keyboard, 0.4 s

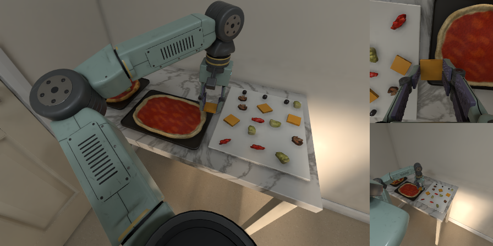R 88 360 421, 0 100 0, -95 0 30, 41. Base. Head 13 47. Camera 438, 0 73 68, 100 0 0

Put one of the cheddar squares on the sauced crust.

> a65 f18 w31 e4 x2
